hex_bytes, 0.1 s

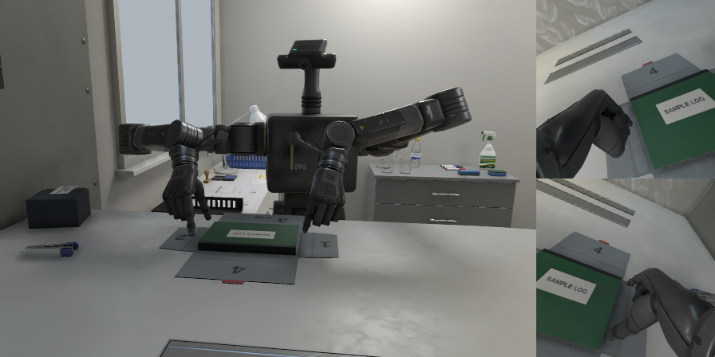R -157 305 929, 29 96 -4, -21 2 -98, 64, tips 15 -8 124, 16 99 126, 6 44 74, -10 41 66, -21 39 60. L 88 305 899, -29 96 3, 5 -1 100, 0, tips 21 -44 80, 18 -48 125, 6 -43 74, -10 -40 67, -22 -38 60. Camera 346, 0 21 98, 100 0 0

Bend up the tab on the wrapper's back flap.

82E8667F27FD7BF7E47FF7F48167E58017D980280080080080080080080080080083E8857F97CD7DB91DFFF800800800800800800800800800800800800800800800
